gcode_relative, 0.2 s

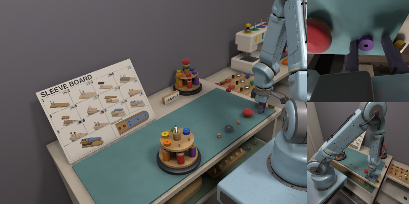R 334 -249 24, 0 0 -100, 26 -97 0, 38. Camera -135 595 645, 72 -47 -51, -60 -79 -12

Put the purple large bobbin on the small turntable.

G91 G1 X0.0 Y0.0 Z-0.3 A0.0 B0.0 C0.0 S0.2
